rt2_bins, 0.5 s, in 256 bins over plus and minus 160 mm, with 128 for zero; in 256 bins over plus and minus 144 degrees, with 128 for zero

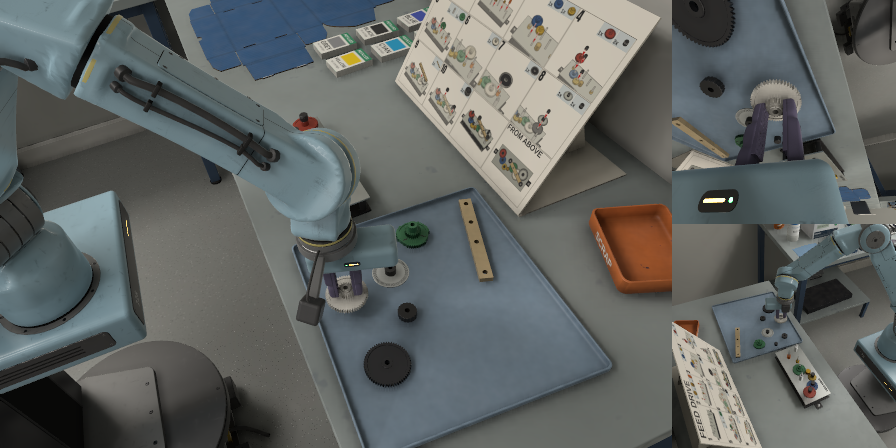R 479 -287 53, 1 -1 -100, -94 34 -1, 18. Base. Camera 396 -674 589, 16 67 -73, 92 -36 -12

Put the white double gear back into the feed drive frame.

0 138 183 178 128 128 128 218 128 128 128
